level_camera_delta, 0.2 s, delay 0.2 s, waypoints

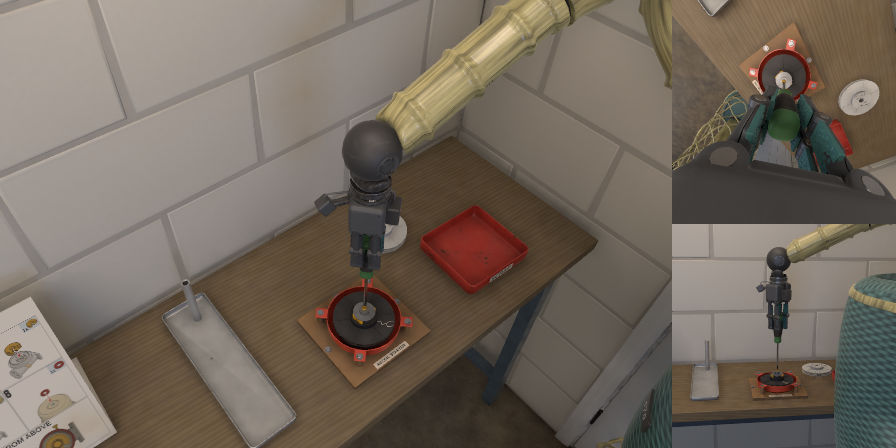R 53 788 621, 1 100 0, 20 0 98, 27. Base. Camera 1042, 0 76 65, 100 0 0

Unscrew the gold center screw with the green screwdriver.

R500500500501602500490 B501500500
